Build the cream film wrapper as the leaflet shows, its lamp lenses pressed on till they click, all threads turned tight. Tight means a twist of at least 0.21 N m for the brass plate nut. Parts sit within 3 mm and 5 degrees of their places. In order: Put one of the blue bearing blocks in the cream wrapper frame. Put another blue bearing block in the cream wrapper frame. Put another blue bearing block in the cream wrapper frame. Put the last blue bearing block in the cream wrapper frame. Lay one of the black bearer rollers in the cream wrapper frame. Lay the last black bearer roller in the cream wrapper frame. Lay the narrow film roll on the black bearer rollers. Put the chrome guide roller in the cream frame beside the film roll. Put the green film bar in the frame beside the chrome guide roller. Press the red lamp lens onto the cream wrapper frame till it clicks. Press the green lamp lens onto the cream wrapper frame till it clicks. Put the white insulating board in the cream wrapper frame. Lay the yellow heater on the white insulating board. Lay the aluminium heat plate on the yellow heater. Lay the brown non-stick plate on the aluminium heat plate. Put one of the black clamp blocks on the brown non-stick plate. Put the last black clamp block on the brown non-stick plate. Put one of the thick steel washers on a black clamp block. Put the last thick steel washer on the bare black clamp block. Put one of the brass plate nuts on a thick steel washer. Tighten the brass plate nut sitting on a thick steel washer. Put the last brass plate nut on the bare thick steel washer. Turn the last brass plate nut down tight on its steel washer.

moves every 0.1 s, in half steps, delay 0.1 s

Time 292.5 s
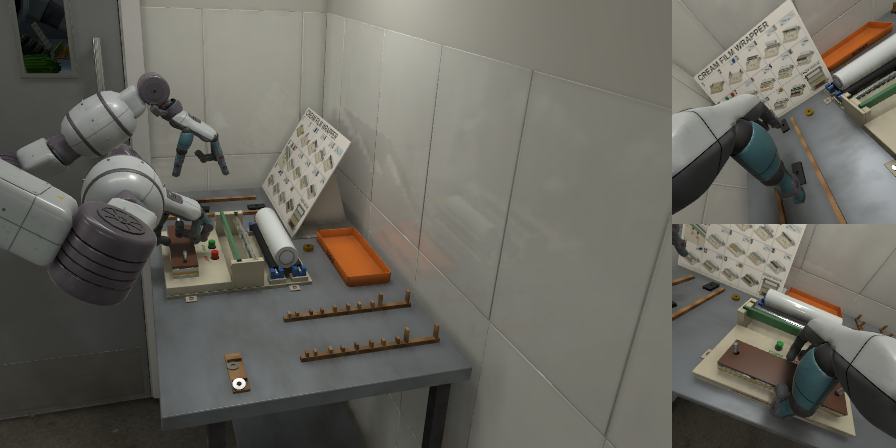C523 R416654572492597521596502529029t525525635i524593637m509556578e424595440 L412634653499600499404499471080t522510653i523374654m508446599e295631611

Lm500500498
hold
Lt500501500
hold
hold
R500500500500500500500
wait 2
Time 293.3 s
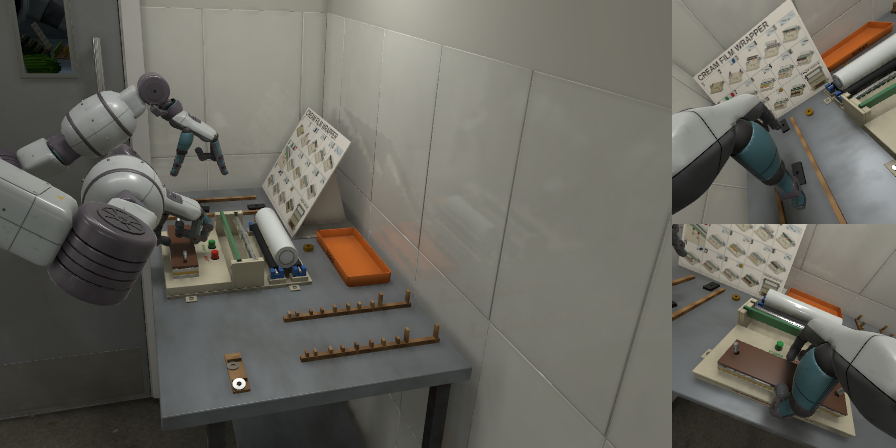C523 R416654572492597521596502529029t525525635i524593637m509556578e424595440 L412634653499600499404499471083t521514652i522376654m508445593e295631611

hold
R500502500t501513496i502487496 L519510511498498499500t500496501i499502500
Rt500503499i500497499 L540522523495498497500t500492501i499506500
Rt500499501i500500501 L558532532490498497500t500489502i500508500
R500500500t499499502i499501502 L567536539490498497500t500488501i500505499
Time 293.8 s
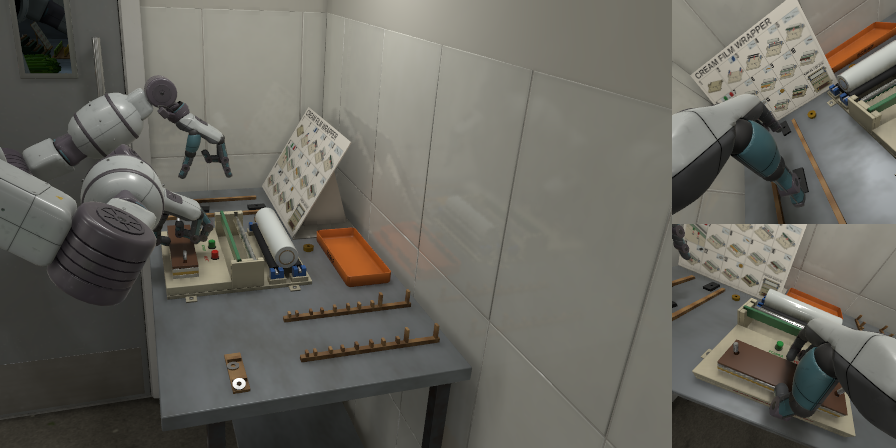C523 R416654572492597521596501529030t525525635i524593637m509556578e424595440 L418638657500600496405499470074t521509653i521384657m508445593e299631611

R500496500t498499503i500502503 L571538541491498495500t500491500i500503498
R501490498499500502500t498498503i499502503 L571540541490498494500i500504499
R501468494t498497506i499503506m500500502 L571540541490498494500t500498498i500507499
R506450485t500500499i500498497m500498515e515474486 L571538541491498495500t500495500i500510496
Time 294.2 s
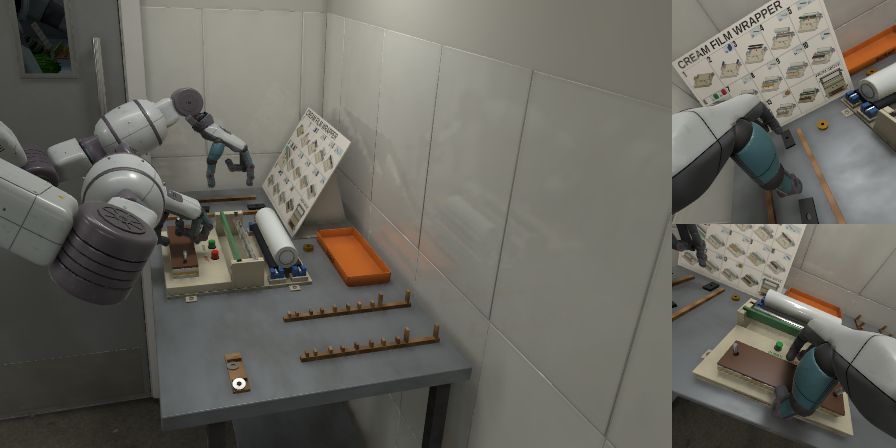C523 R416652571491597521596502529033t523523639i523595640m509556578e424594440 L433646665503599487405498469060t521498653i521390655m508445593e312627613

R520460454498500499500t502504493i502494493e516470456 L565534536491498495500t500491500i501510490
R535482421496500500500i502491493e510472423 L555530530494498494500t500491498i500504494
R543496402494500499500i501497498e504474405 L541520521498498496500t501490492i501502494
R542502400494500499500t500501499i501497500e501474403 L527512513499498497500t501493496i500503498
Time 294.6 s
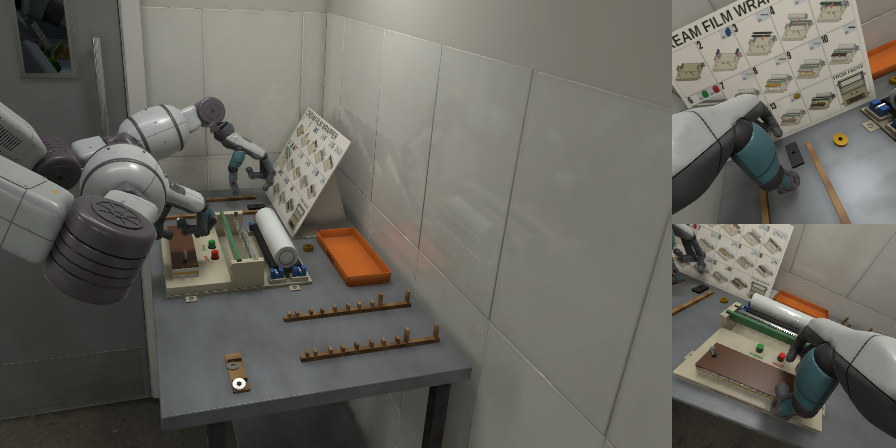C523 R422645559492598519596502529025t524526634i525589635m509554593e427589431 L447654672505598480405499469045t522488652i522401647m508445593e327621614

R540506403494500499500t500501500i500497500e495476405 L512506507t500493502i502510496m500500497
R541506406494500499500t500502500e493476405 Lt499503503i500500499m501500500
R544504405494500499500t500504500e489470408 Lt500500495m500500501
R542506404494498499500t500503499i500498499m500500499e484470408 Lt500496495i500499500m500500501
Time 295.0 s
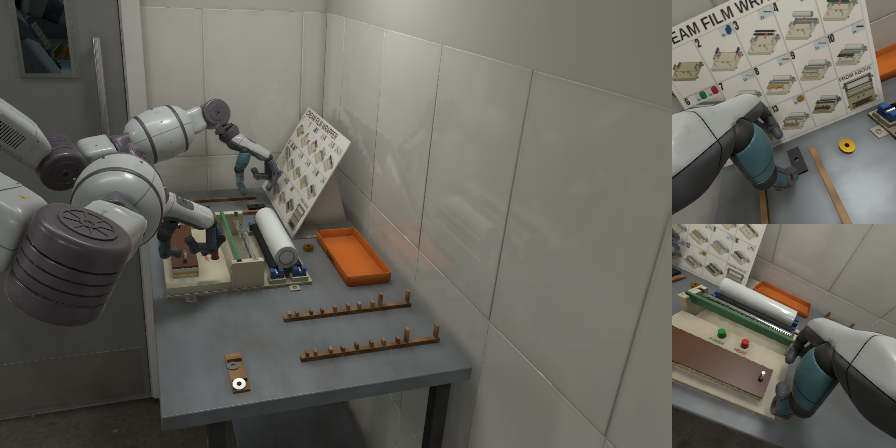C523 R431646538494599515596502529022t524527633i525586635m509554593e426583410 L449654674506598480405499468038t522483651i523405644m509446592e331619614

R543504402494498499500t500501500i500501500e481468410 Lt500488496i501509498m500500496
R543506402494500499500i500499500e477470412 Lt500500496i500499500m500501500
R542506404494500499500t500501500i500501500e472470417 Lt500505497m500500501
R542506404494500499500m500500501e468468419 Lt500506497
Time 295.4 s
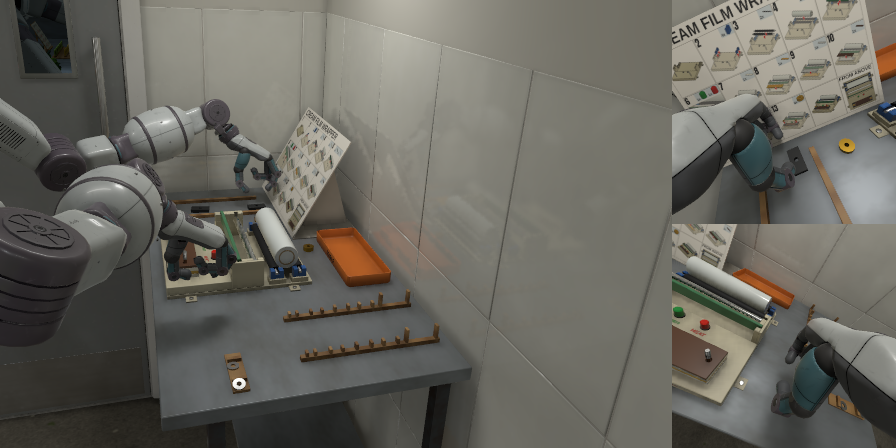C523 R440648516495599511596502529020t524529633i525585635m509554592e422577390 L449654673506598480405500468031t522477644i523407643m509446591e330620614

R542504404495500497500t500501500e466466423
R542506404495500497500e465468424
R542506404494500499500e462468429
R543506402494500499500e460468433
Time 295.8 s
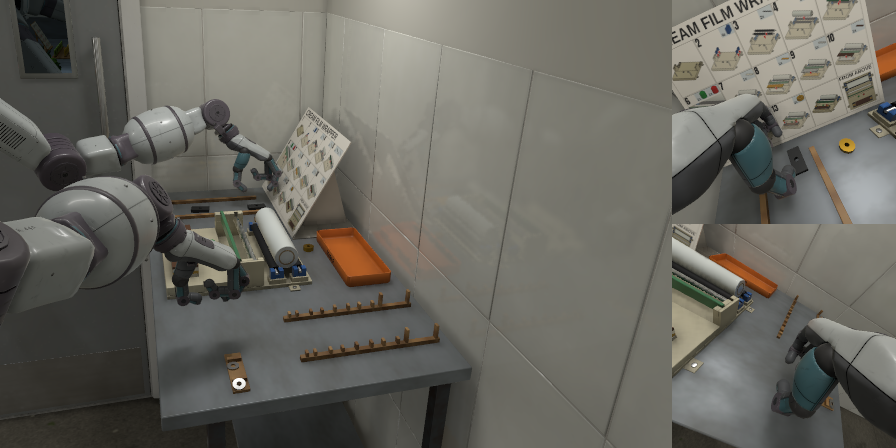C523 R449649495497600507596501529019t524531633i525586635m509554593e414570372 L449655673506598480405500468037t522482642i523403644m509446593e330620614

R543504402494500499500e458468436
R540508403494500499500e460472442
R541504406e460470446
R539506409496500500500e461472452
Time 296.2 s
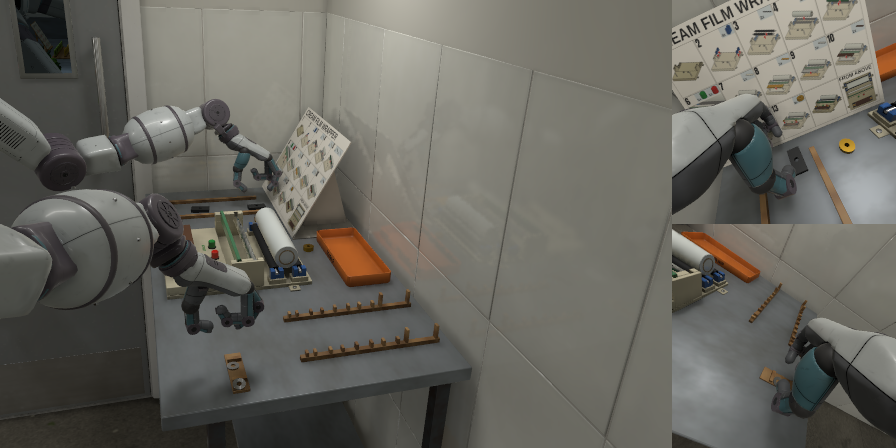C523 R459650474498600502596501530019t524531633i525586635m509554593e406563358 L449654673507598480405500468037t522482642i523403644m509446593e330620614

R534504425495500497500e470478464 L500500500
R526502443
R515504462
R511500477498500499500
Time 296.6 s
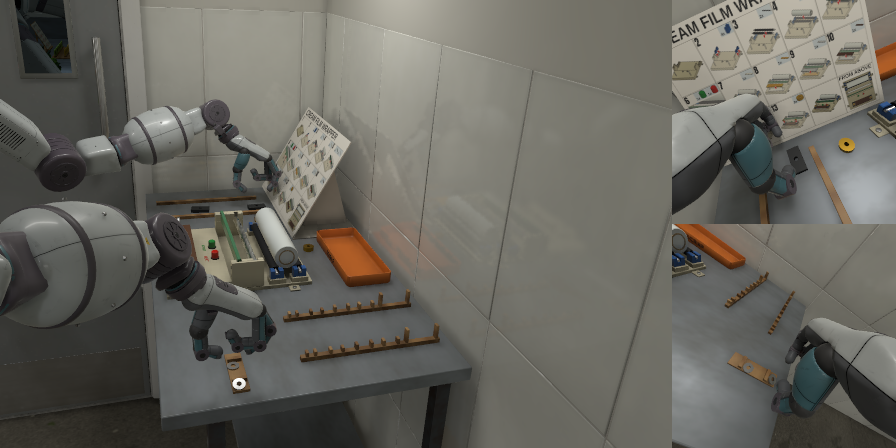C523 R465651458499600500595501530019t524531633i525586635m509554593e399558350 L449655673506598480405500468037t522482642i523403644m509446593e330620614

hold
R502500497
hold
hold
L502518489
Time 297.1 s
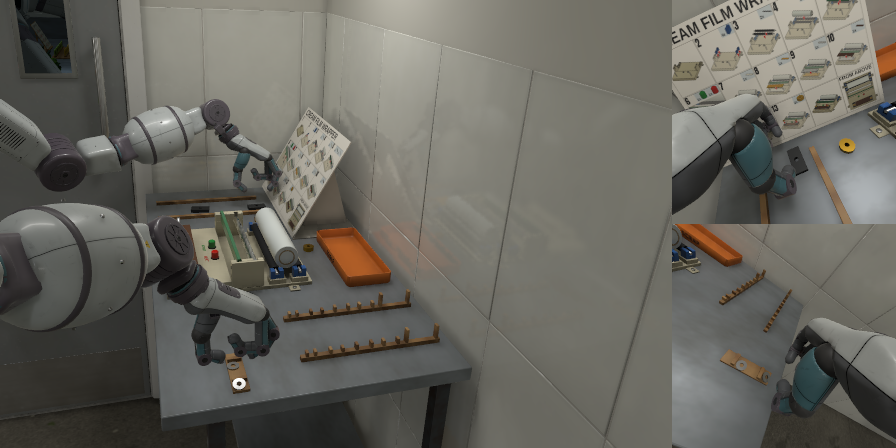C523 R466651456499600499595501530019t524531633i525586635m509554593e397557348 L449654673506598480405500468037t522482642i523403644m509446593e330620614

L505536480497498501500
L505540480
L504530486
R500500500 L501526494
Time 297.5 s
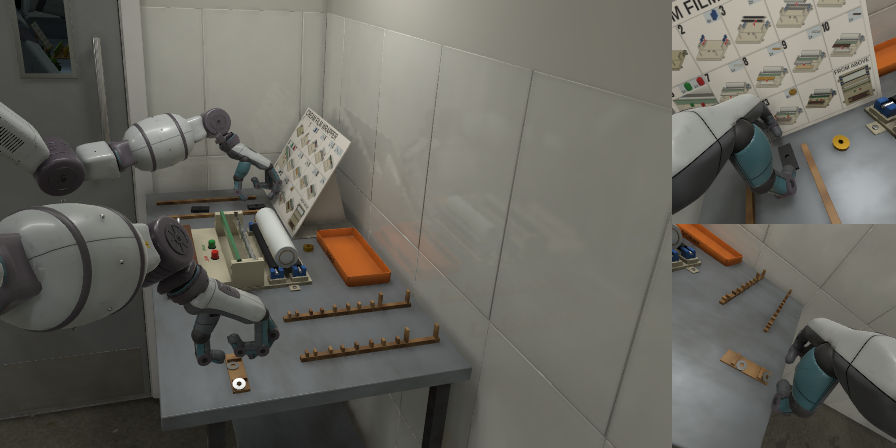C523 R466651456499600499595501530019t524531633i525586635m509554593e397557349 L450661670506598479406499467037t522482642i523403644m509446593e330622612

L499526497
L498524499
L500524500t501498496i500501497
L502520501t502495491i502504492
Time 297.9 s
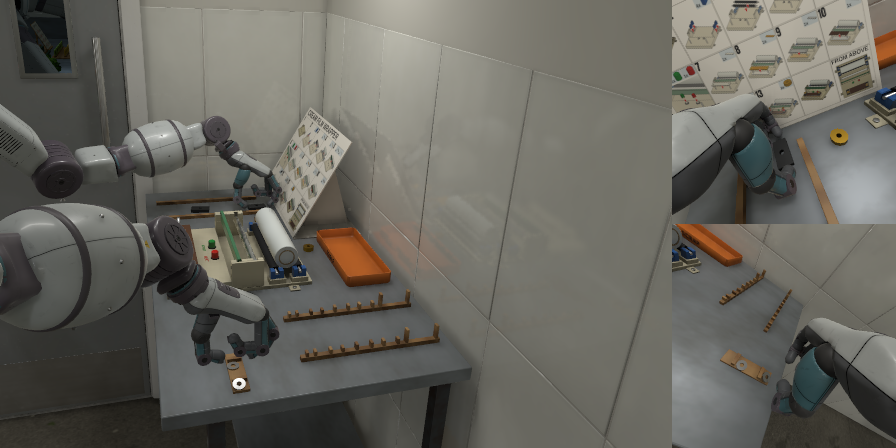C523 R466651456499600499595501530019t524531633i525586635m509554593e397557349 L450666669506598479406499467037t522482642i523403644m509446593e330623610

L501518498t502494492i502504492
L501512498t501495495i501504495
Lt500500502i500500501
Lt499496502i500505500m500500498
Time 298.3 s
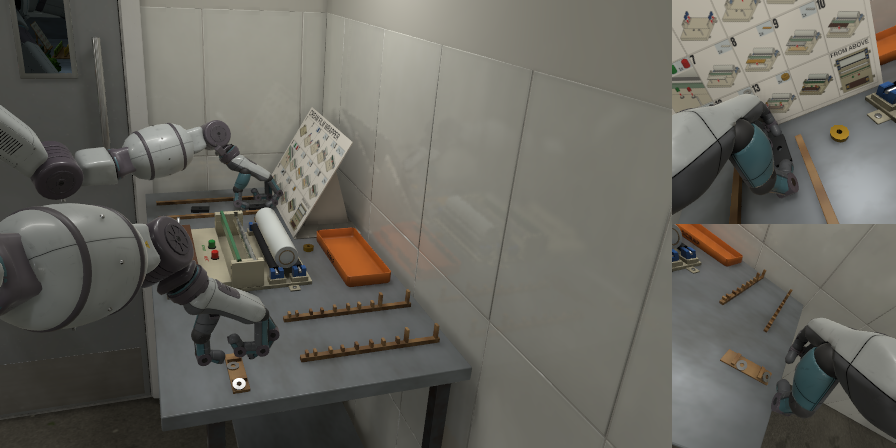C523 R466651456499600499595501530019t524531633i525586635m509554593e397557349 L450669669506598479406499467029t525476634i524407635m509446593e330624610

L500500500t499491500i501510498m500501496
L500500500t500486498i502514496
Lm500500496
L502498501t501486496i502513495m500500496
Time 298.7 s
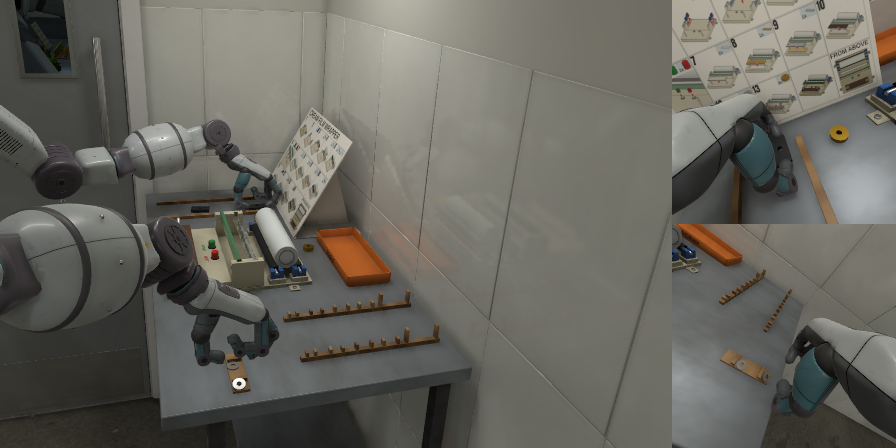C523 R466651456499600499595501530019t524531633i525586635m509554593e397557349 L450668669506598479406499467027t524475636i524409636m509446589e330624610

Lm500500496
L500498500m500500496
L500500500i502512496m500500496
hold
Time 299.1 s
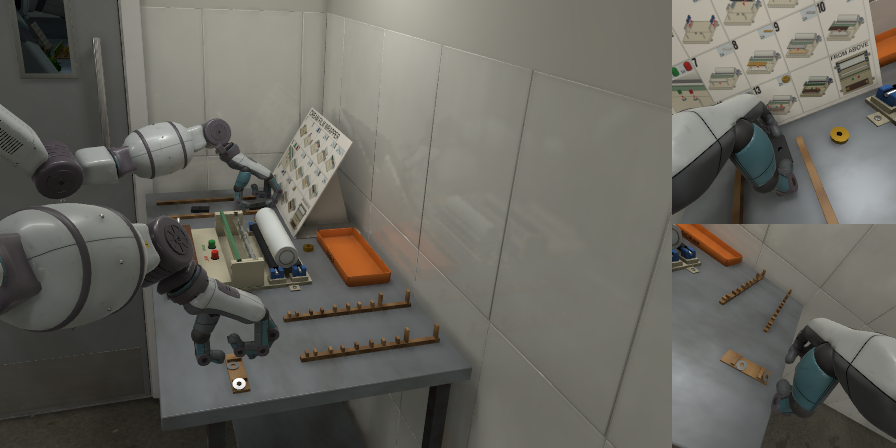C523 R466651456499600499595501530019t524531633i525586635m509554593e397557349 L450668669506598479406499467027t524475636i525410635m509446584e330623610

Lm500500497
hold
Lm500499498
L500496500
L500468500m500498498
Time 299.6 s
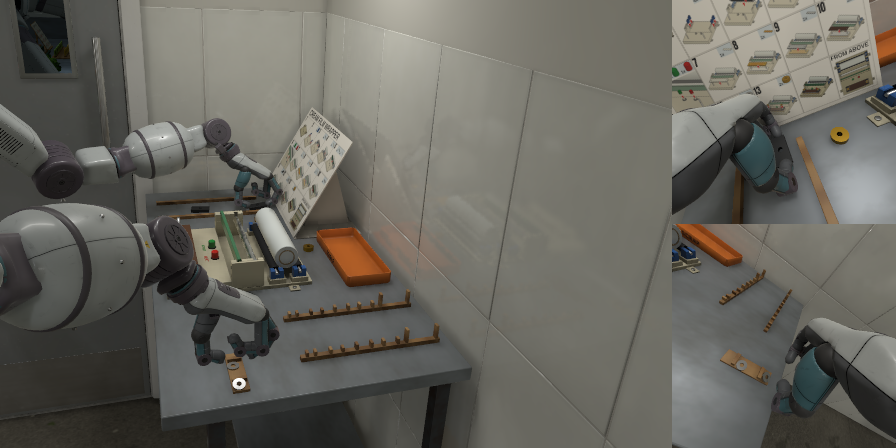C523 R466651456499600499595501530019t524531633i525586635m509554593e397557349 L450667669506598479406499467027t524475636i525410635m509446580e330623610

L499434497e501494505
L497410489e501492505
L494408475
L488430445
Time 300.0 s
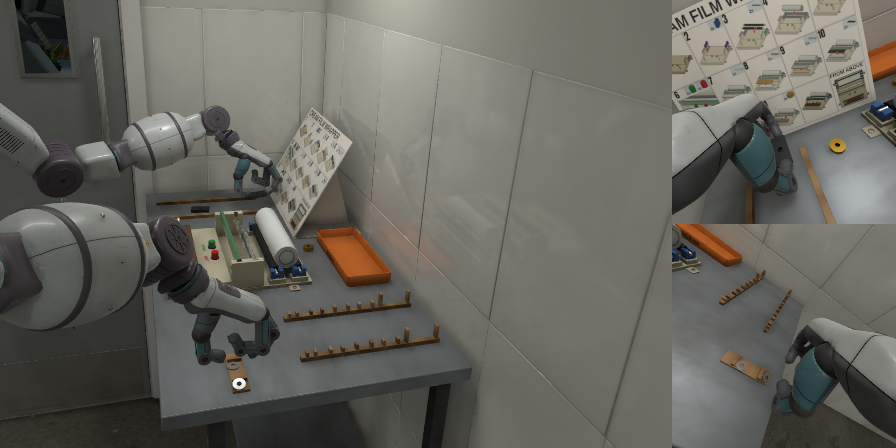C523 R466651456499600499595501530019t524531633i525586635m509554593e397557349 L450655668507598479406499467028t524475636i525410635m509444578e330623611

L483460414
L479484397
L479492393
L478498390
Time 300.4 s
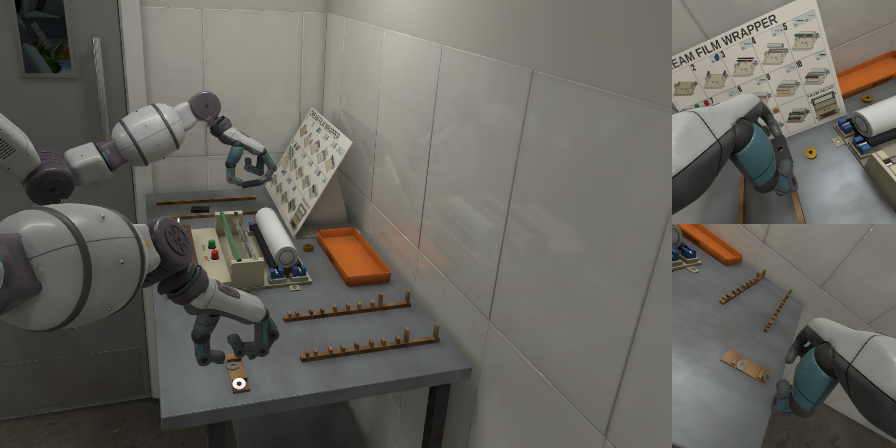C523 R466651456499600499595501530019t524531633i525586635m509554593e397557349 L446644652507598480406500466028t524475636i525410635m509444578e324628607

L480498391499502502500
L480498391e475536451
L477498392e478534450
L478498390497502501500e477532452
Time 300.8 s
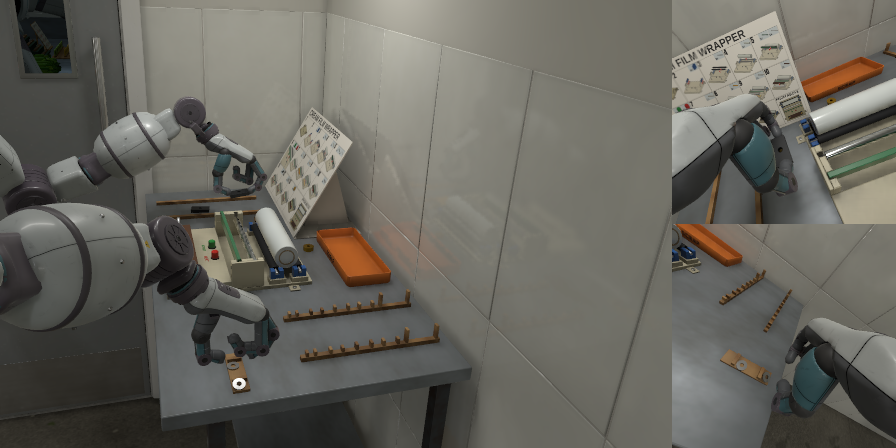C523 R466651456499600499595501530019t524531633i525586635m509554593e397557349 L442643629507598480406500467028t524475636i525410635m509444578e317637597

L478498390i501511497e479530453
L477498392e480526451
L479498393e483524450
L479498393499502502500e485522450
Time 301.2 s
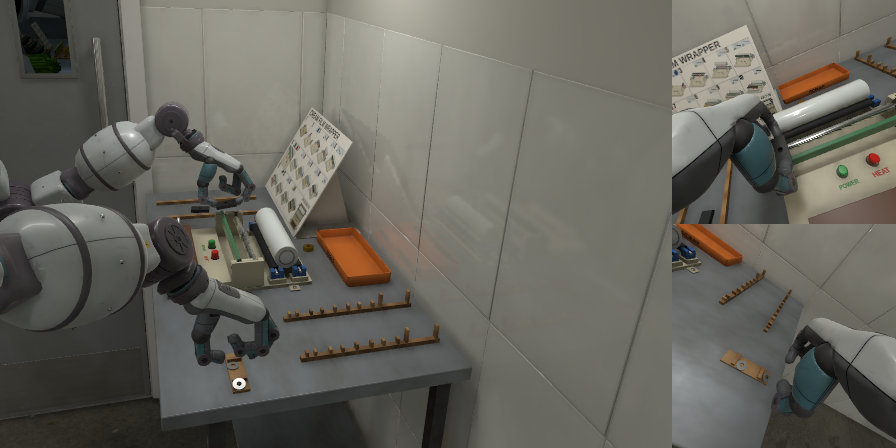C523 R466651456499600499595501530019t524531633i525586635m509554593e397557349 L437642605507598479406500467028t524475636i525410636m509444578e311644586

L479498393
L479496393
L479496393
L477498392e481512473
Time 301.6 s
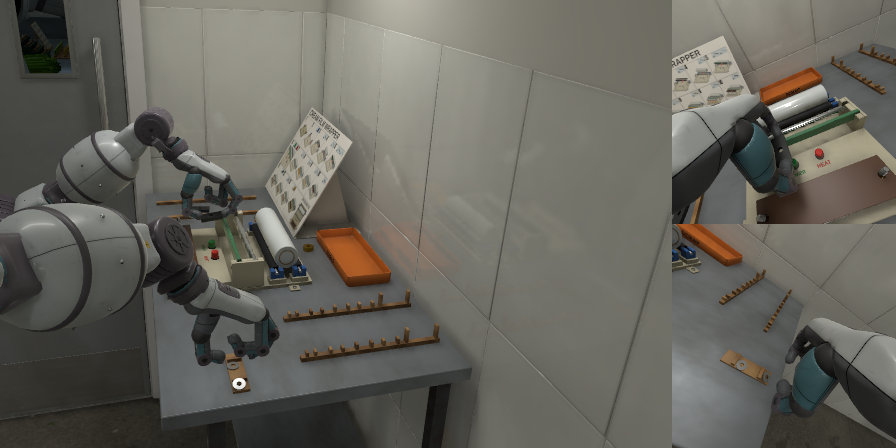C523 R466651456499600499595501530019t524531633i525586635m509554593e397557349 L432641582507598479405500468028t524475636i525410636m509444578e308649575

L478496395e480504495
L479500397e483508481
L480502403e488506484
L486510425497502501500e486500508
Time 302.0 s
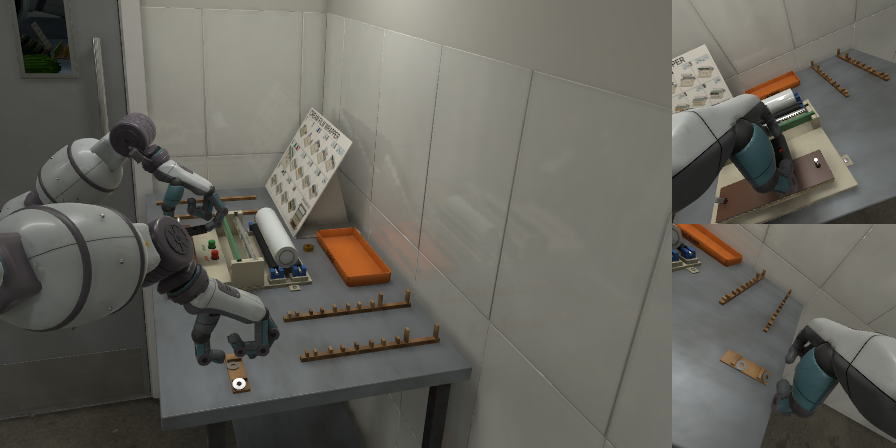C523 R466651456499600499595501530019t524531633i525586635m509554593e397557349 L427640559507598480405500468028t524475636i525410636m509444578e304651569

L491516456e487498511
L495514481
hold
hold
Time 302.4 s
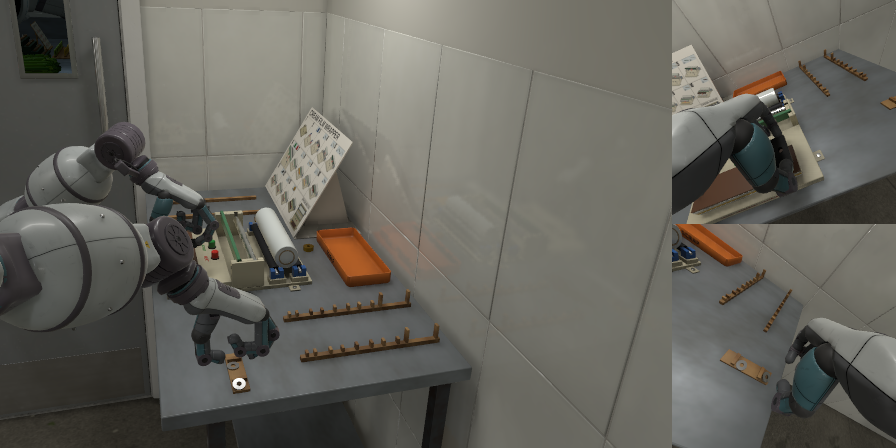C523 R466651456499600499595501530019t524531633i525586635m509554593e397557349 L425643547506598479405499468028t524475636i525410636m509444578e301651570

hold
hold
L501504503493502496500
L501508503485504494500
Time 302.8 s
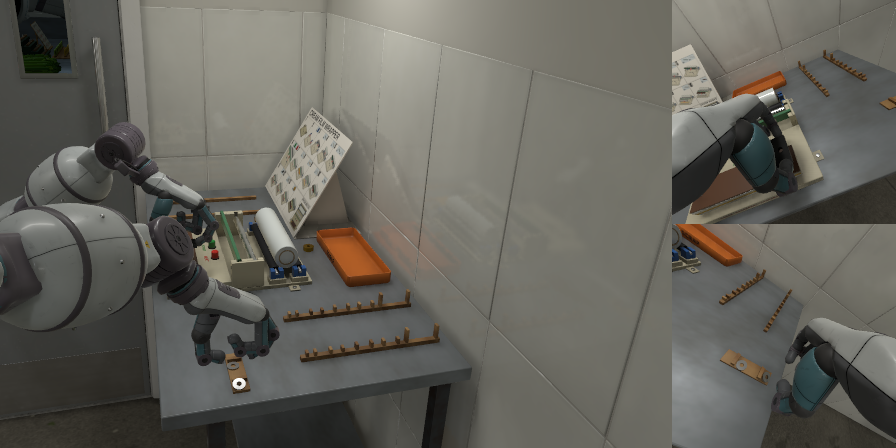C523 R466651456499600499595501530019t524531633i525586635m509554593e397557349 L425643547507597478405499469028t524475636i525410636m509444578e301651570

L498510503
L499510502
L502512501
L501512498
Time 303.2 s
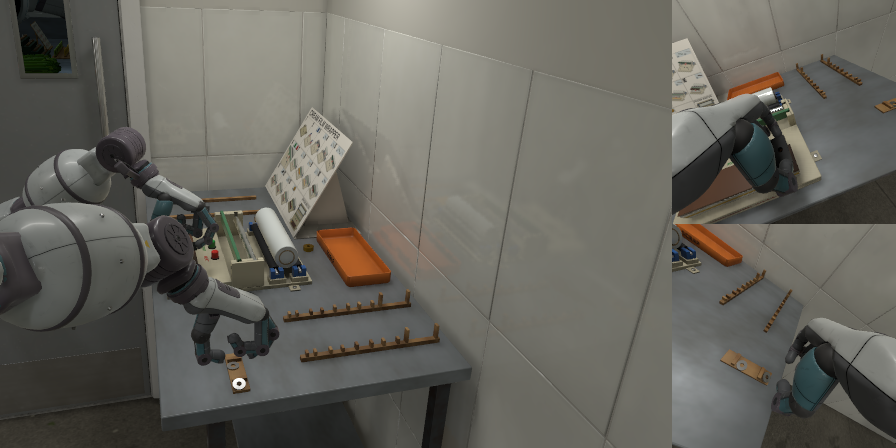C523 R466651456499600499595501530019t524531633i525586635m509554593e397557349 L425645547508596472405500470028t524475636i525410636m509444578e298651569

L500510500
L500510500
L500510500
L500510500t501486495i501511498
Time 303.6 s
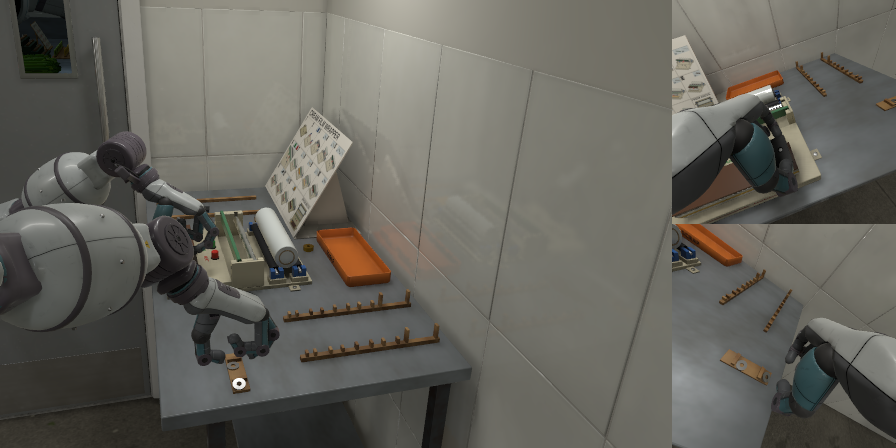C523 R466651456499600499595501530019t524531633i525586635m509554593e397557349 L425647547508596472405500470028t524475636i525410636m509444578e296652569

L500510500
L500510500
L500510500
L502512501
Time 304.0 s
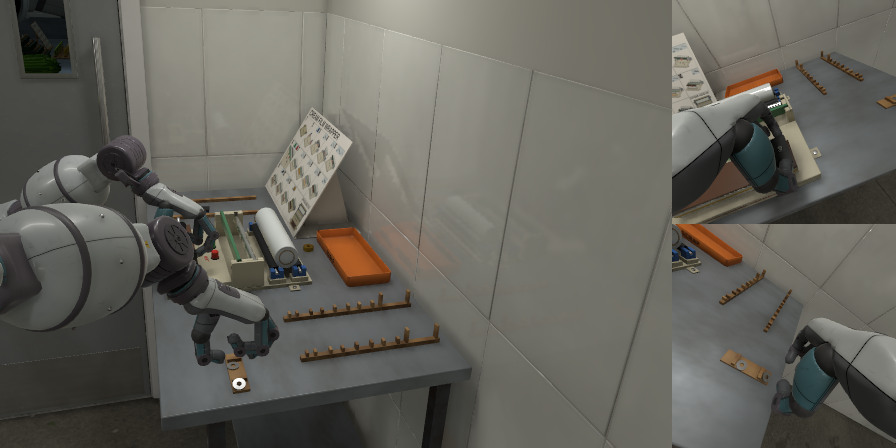C523 R466651456499600499595501530019t524531633i525586635m509554593e397557349 L425649547509596472405500470028t524475636i524410636m509444578e295652569

L502512501
L500510500
hold
hold
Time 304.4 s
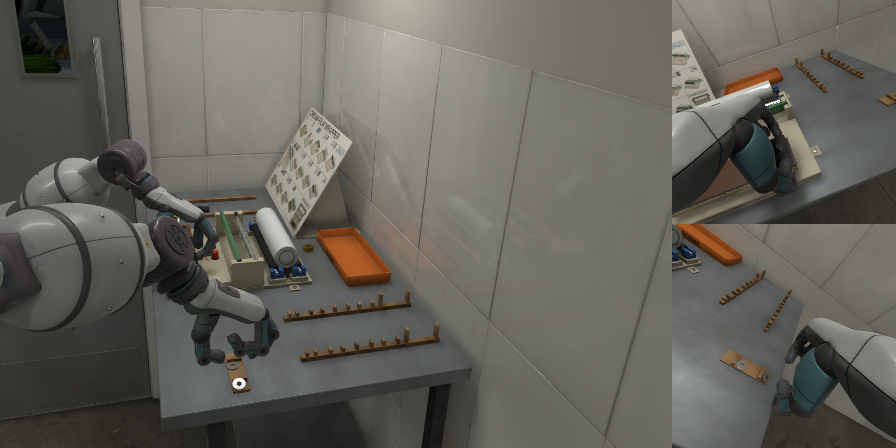C523 R466651456499600499595501530019t524531633i525586635m509554593e397557349 L425652547508596472405500470028t524475635i524410637m509444578e294652568

Lt501490497i501508498
Lt500496499i500503499
Lt500500501i500500501
Lt500501502i500499502
Lt499501502i499499503
Lt498501502i499500503
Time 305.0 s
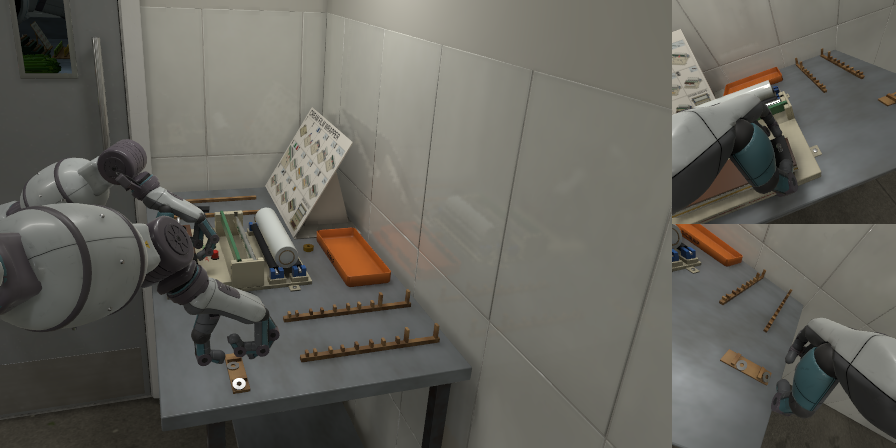C523 R466651456499600499595501530019t524531633i525586635m509554593e397557349 L425652547508596472405500470029t524476636i524408638m509444578e294652568

Lt500501504i499500503
Lt500501503
Lt499500502
L500498500
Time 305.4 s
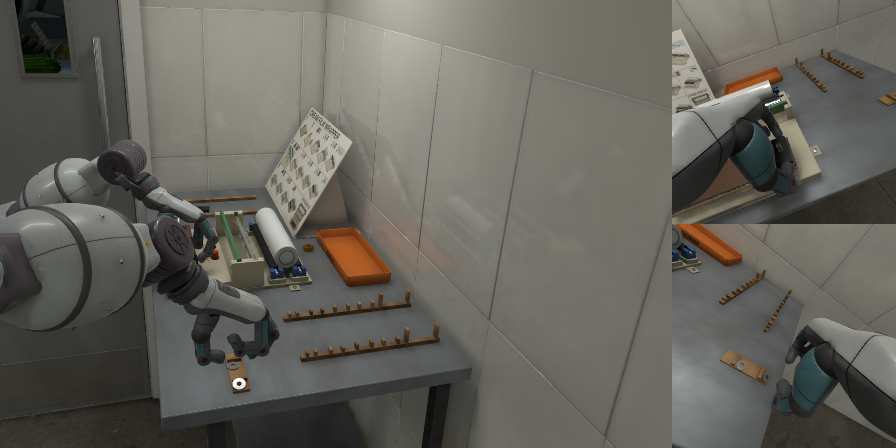C523 R466651456499600499595501530019t524531633i525586635m509554593e397557349 L425652547508596472405500470032t523478640i523407642m509444578e294652568

Lt498499501
L502496501
L501490503
L499470506t501499499
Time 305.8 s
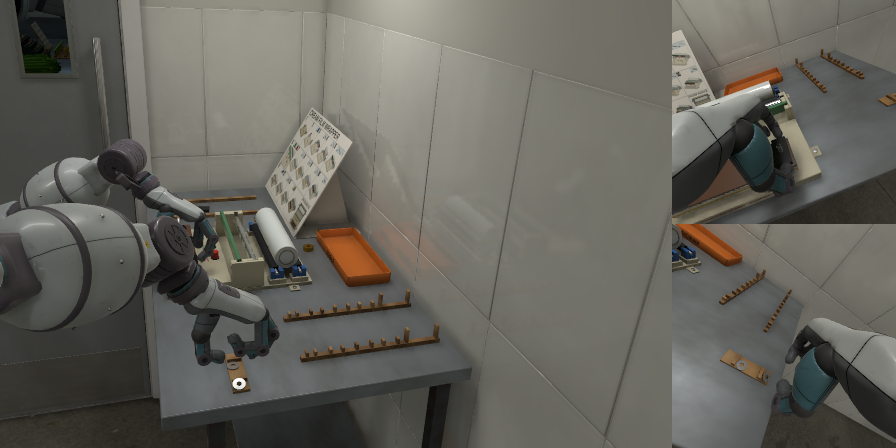C523 R466651456499600499595501530019t524531633i525586635m509554593e397557349 L425651547508596472405500470032t521478641i523407642m509444578e294652568

L495450516t501500500i500499502
L492448542502502501500t501503502i499497502m500501505
L491458567503504502500t501504502m500501507
L489474586506504501500i500497500m500500507
